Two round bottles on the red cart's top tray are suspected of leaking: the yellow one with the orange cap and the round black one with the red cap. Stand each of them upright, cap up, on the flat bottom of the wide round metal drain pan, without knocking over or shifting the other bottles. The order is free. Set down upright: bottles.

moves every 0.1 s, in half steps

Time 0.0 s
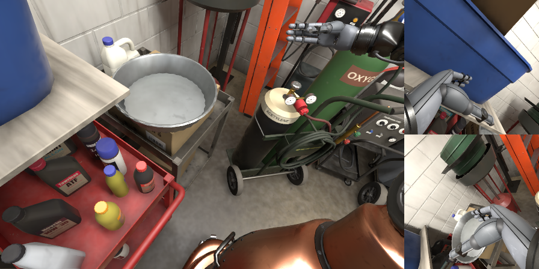C554 R565551367401511499504543590081t513490603i518589604m503590605r489590602e604476299 L444557262520496598598505480081t513510603i518411604m503411605r489410602e475492190

hold
R498502500
R494512495494498497500
R485528491486496495500
R473548485479492490500
R464568477473490485500
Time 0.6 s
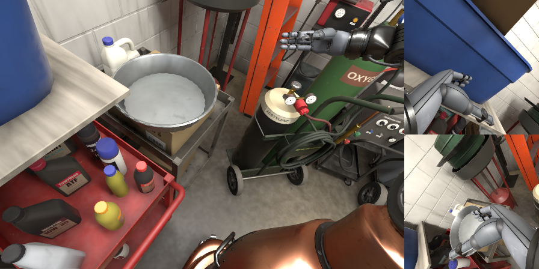C554 R562557365401514495503551586081t513490603i518589604m503590605r489590602e604478301 L444557262520496598598505480081t513510603i518411604m503411605r489410602e475493190

R459582466468488479500
R456596456464486473500
R454604450465484467500
R455610442467482461500
R460610438472480455500
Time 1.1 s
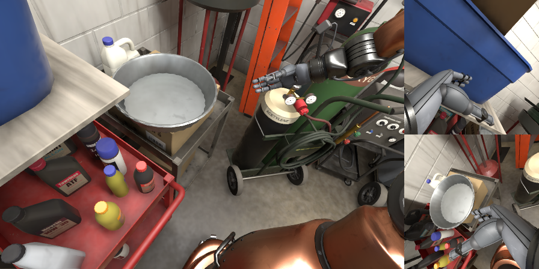C554 R550584352410535475510573567081t513490603i518589604m503590605r489590602e602484311 L444557262520496598598505480081t513510603i518411604m503411605r489410602e475493190

R465608441481480450500
R469600447493480449500
R470590455505480450500e446534541
R467578467514480455500
R462564478525480464500e435536534
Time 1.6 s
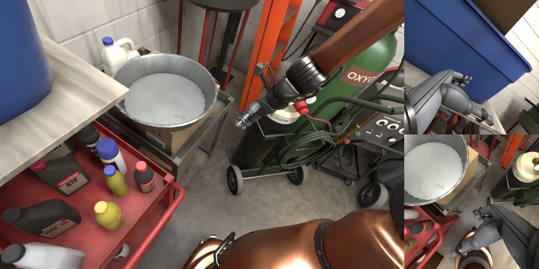C554 R542611339439568460530567568081t513490603i518589604m503590605r489590602e589493323 L444557262520496598598505480081t513510603i518411604m503411605r489410602e475493190

R451550487533480473500e431534528
R436534494540480484500e428532519
R424520493541480494500e424530513
R417506490540482504500e427528507
R413496486537482511500e434526502
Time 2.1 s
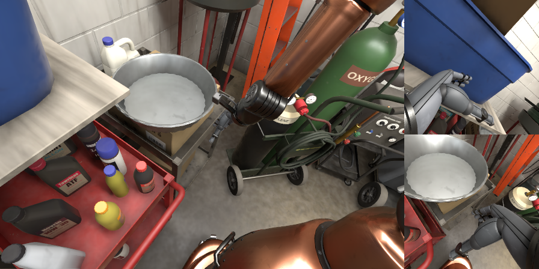C554 R523619337453586478522535591081t513490603i518589604m503590605r489590602e570502328 L444557262520496598598505480081t513510603i518411604m503411605r489410602e475492190

R415490480533484517500e440524496
R422484477526486520500e446520493
R432482474522488522500e452516494
R446482475516490520500e462514495
R462486480511492515500e474510496
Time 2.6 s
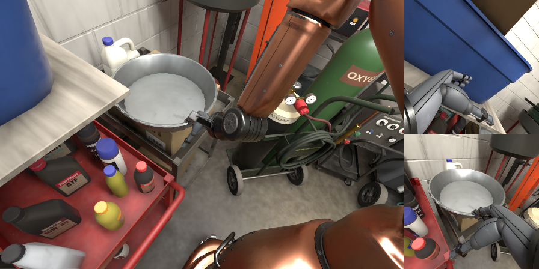C554 R504616332441580491507516598081t513490603i518589604m503590605r489590602e556507326 L444557262520496598598505480081t513510603i518411604m503411605r489410602e475492190

R477492488505494509500e486506497
R491496493502498504500
hold
hold
R491510491504500496500t500502501i500498501m500498500r500498500
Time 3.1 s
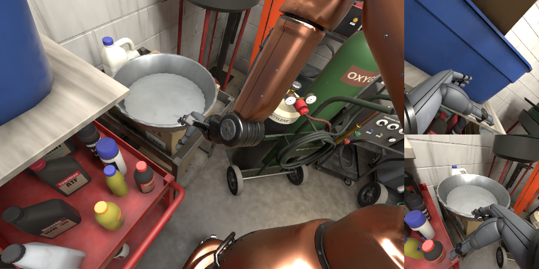C554 R499614329437577492503513599081t513490603i518589604m503590605r489590602e554507326 L444557262520496598598505480081t513510603i518411604m503411605r489410602e475493190

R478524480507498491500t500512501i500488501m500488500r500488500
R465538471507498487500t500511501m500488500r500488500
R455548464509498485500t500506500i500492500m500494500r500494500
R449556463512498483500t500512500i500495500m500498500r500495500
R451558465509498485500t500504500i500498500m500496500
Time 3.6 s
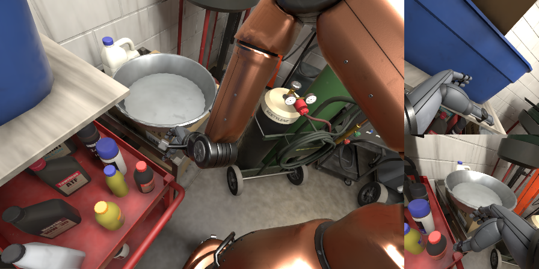C554 R489625322447585497502505600062t513503605i518576606m503579605r490578602e536517320 L444557262520496598598505480081t513510603i518411604m503411605r489410602e475492190

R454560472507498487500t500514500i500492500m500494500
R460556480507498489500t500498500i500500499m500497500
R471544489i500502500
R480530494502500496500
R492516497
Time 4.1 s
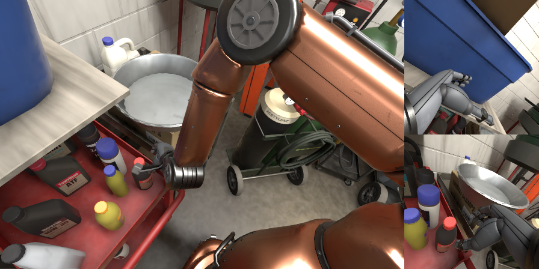C554 R480638317454589501502500600056t513506605i518574605m503574605r490575602e524530313 L444557262520496598598505480081t513510603i518411604m503411605r489410602e475492190

hold
hold
hold
hold
R491498507500508500500
R483496514500516500500
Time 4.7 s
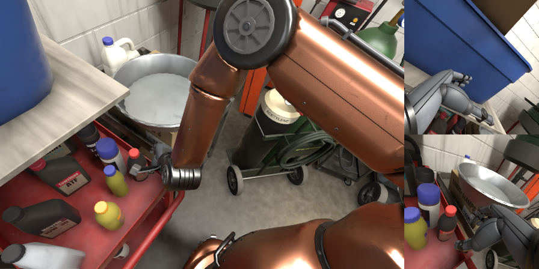C554 R479639318455589502504500600057t513505605i518575606m503574605r490575602e524530313 L444557262520496598598505480081t513510603i518411604m503411605r489410602e475493190

R474494520502524500500
R468494525502530500500
R465492527500532500500
R467492527500532500500e491518493
R474494520500526500500
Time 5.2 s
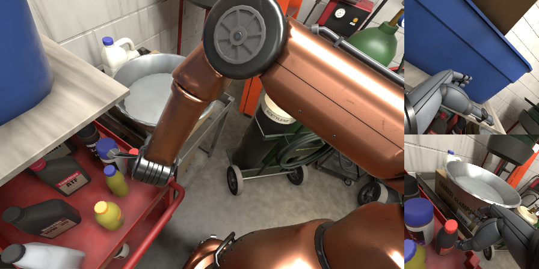C554 R471637325457589514531500595057t513505605i518575606m503574605r490575602e521533310 L444557262520496598598505480081t513510603i518411604m503411605r489410602e475492190

R483496514500518500500
R491498507
R498498502502504500500
hold
hold
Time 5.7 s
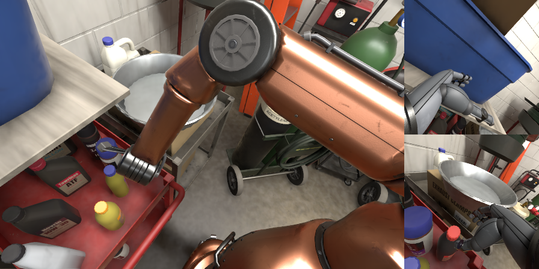C554 R469637327459589518539499592057t513505605i518575606m503574605r490575602e520535309 L444557262520496598598505480081t513510603i518411604m503411605r489410602e475492190

R494516503t500503500i500496500m500497500r500497500
R487532507t500510500i500495500
R483540506t500502500i500497500r500497500
R481542506t501513499i500493500m500495500
R483538506500498502500t500497500i500500499m500499500
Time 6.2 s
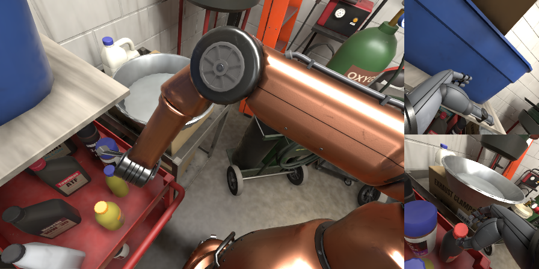C554 R465645328459589518539499592046t513512605i518570606m503571605r490572602e518543307 L444557262520496598598505480081t513510603i518411604m503411605r489410602e475492190

R487530505i500502500
R494516503m500502500
hold
hold
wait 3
Rt500504500i500496500m500495500r500495500
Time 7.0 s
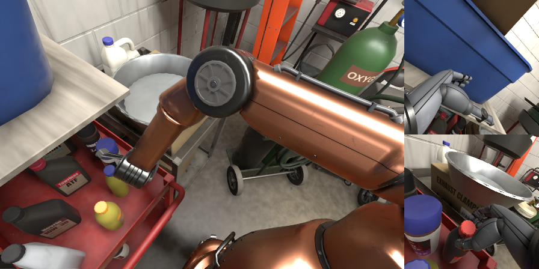C554 R464649329458589518538500592051t513508605i518572606m503571605r490572602e517547307 L444557262520496598598505480081t513510603i518411604m503411605r489410602e475492190

hold
Rt500504500i500496500m500495500r500495500
Rt500504500i500495500m500495500r500495500
Rt500504500i500495500m500495500r500495500
Rt500504500i500495500m500495500r500495500
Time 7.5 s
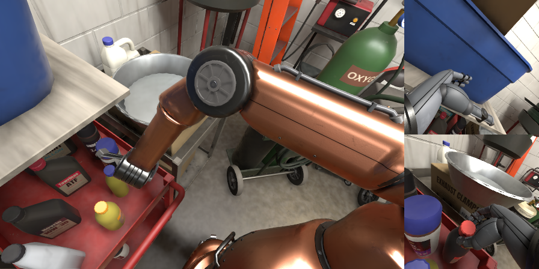C554 R464649329458589518538500592039t513513605i518565606m504564605r490564602e517547307 L444557262520496598598505480081t513510603i518411604m503411605r489410602e475492190

Rt500504500i500494500m500495500r500495500
Rt500505500i500494500m500495500r500495500
Rt500500499i500494500m500495500r500495500
Ri500494500m500495500r500495500
Ri500494500m500494500r500495500
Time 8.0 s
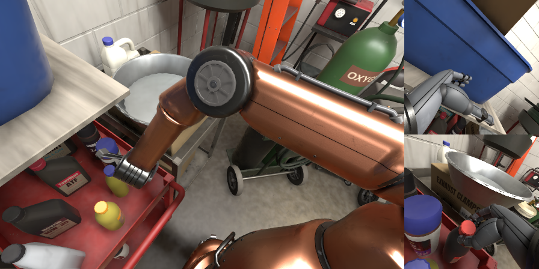C554 R464649329458589518538500592029t513515604i518556606m504556606r490556602e517547307 L444557262520496598598505480081t513510603i518411604m503411605r489410602e475492190

Rt500505499i500498499m500499499r500494500
R500500498t501513499i500496499m500500499
Rt501519497i500494498m500498499
Ri500491497m500496498
Rt501517497i499488497m500493498r500498500
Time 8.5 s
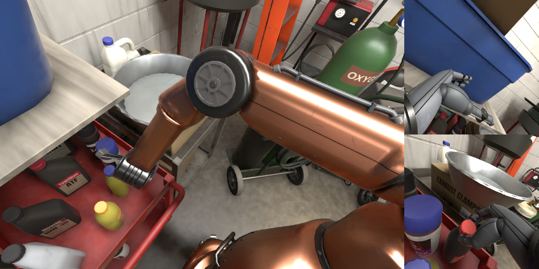C554 R464649329458589518538500592026t513518604i518556606m503556606r490550602e517547306 L444557262520496598598505480081t513510603i518411604m503411605r489410602e475492190

Rt501514497i499490497
Rm500494498
hold
R502488500
R502470500
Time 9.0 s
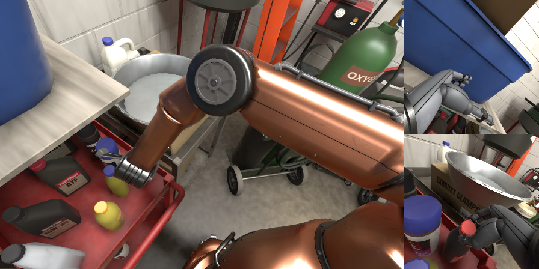C554 R464648329458589518538500592026t513517605i518555606m503555605r490548602e517547307 L444557262520496598598505480081t513510603i518411604m503411605r489410602e475492190

R500446500
R500426498t501517496i500489497m501494498 L502498498
R500426498
R500444500
R500466500t502517496
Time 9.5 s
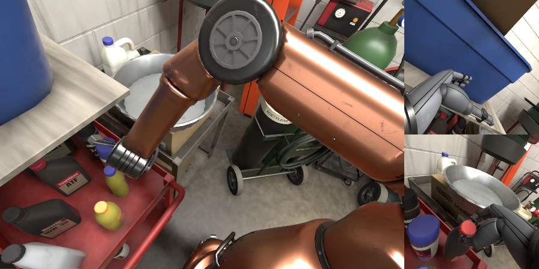C554 R464633329458589518538500592025t512517605i518555606m504556606r490548602e519533308 L444557262520496598598505480081t513510603i518411604m503411605r489410602e475492190

R500484500
hold
hold
R519484486500496500500
R537470473500490500500
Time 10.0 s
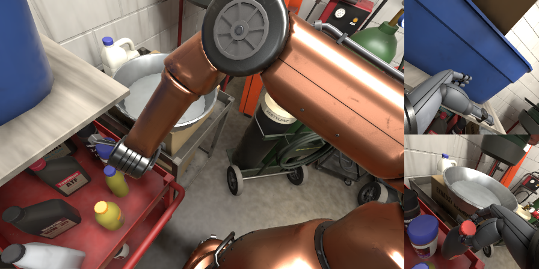C554 R466630327458589517536500593025t512517605i519555606m504556606r490548602e520530308 L444557262520496598598505480081t513510603i518411604m503411605r489410602e475492190

R547446470500488500500t504517496
R551424475500488500500
R548406484500490500500e549412511
R541398496498492498500
R531396509
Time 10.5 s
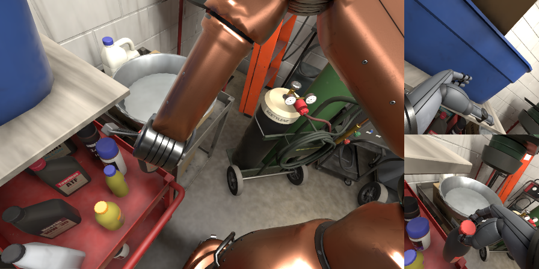C554 R477611323456589513527500596025t513517605i519555606m504556606r490548602e531509310 L444557262520496598598505480081t513510603i518411604m503411605r489410602e475492190

R526396519500496500500
R522396528
R519400538500498500500
R515410554500498500500
R509424571
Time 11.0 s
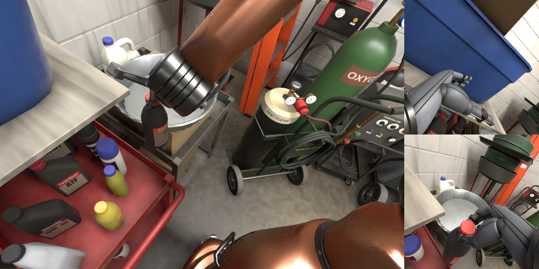C554 R483582334456589512525500597025t513517605i519555606m504556606r490548602e550489308 L444557262520496598598505480081t513510603i518411604m503411605r489410602e475492190

R498450590500498500500
R487472599
R478492602500498502500
R473504602
R469514602e482550539
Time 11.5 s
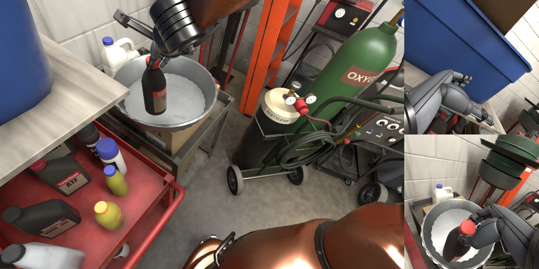C554 R478579361456589510524500597025t513517605i519555606m504555606r490548602e554492314 L444557262520496598598505480081t513510603i518411604m503411605r489410602e475492190

R467520599
R465526595502498502500
R465532593
R466544587
R469556577
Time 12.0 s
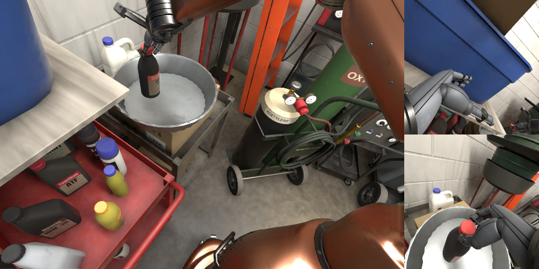C554 R470589386456589510523500597025t513517605i519555606m504555606r490548602e546510323 L444557262520496598598505480081t513510603i518411604m503411605r489410602e475492190

R475568558502498502500
R484572539
R492560517
R498542504
R500528498
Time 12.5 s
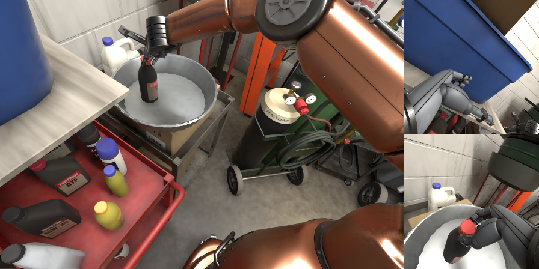C554 R466605394456589510522500597025t513517605i519555606m504555606r490548602e540529327 L444557262520496598598505480081t513510603i518411604m503411605r489410602e475492190

R502522496
R502512498
hold
hold
Rt500517496i498489496
R500506498t500513497i498491497m500496498
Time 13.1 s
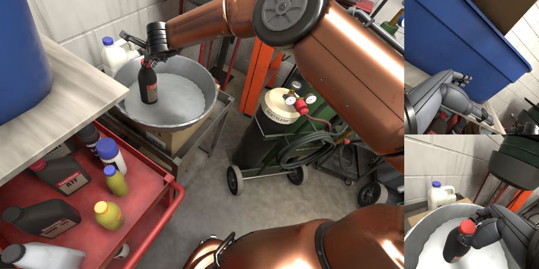C554 R467607394455589511522500597025t514517605i518555606m504555605r490548602e539531327 L444557262520496598598505480081t513510603i518411604m503411605r489410602e475492190

Rt500504499i500497499m500498499
Rt500499500i501501500m500501500r500501500
Rt500497500i501503500m500503500r500504500
Rt500495500i500505500m500505500r500506500
Rt499485500i500519499m500517500r500524500
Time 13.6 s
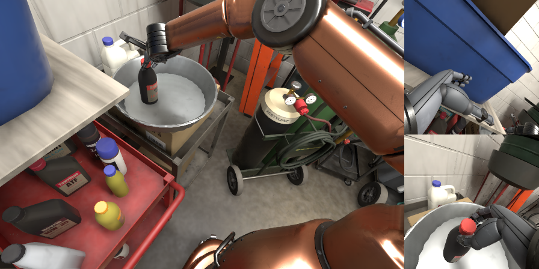C554 R467608394456589511522500597032t514514604i519559606m504558605r490552602e539531327 L444557262520496598598505480081t513510603i518411604m503411605r489410602e475492190

Rt499488500i499518499m500517500r500522500
Rt499493500i499511500
Rt499499500i499502500r500507499
Rm500501500
R502496500
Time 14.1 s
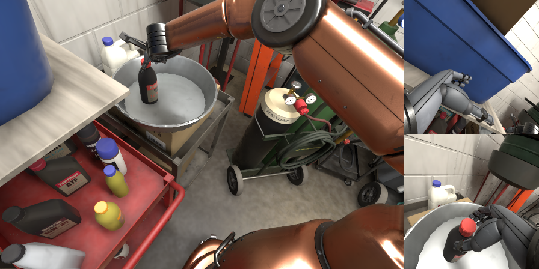C554 R467608394456589511522500597059t513503605i518575605m503575605r490575602e539531327 L444557262520496598598505480081t513510603i518411604m503411605r489410602e475492190

R513480495
R525464486502500500500
R533458467
R535464443500498500500
R531478423500496500500
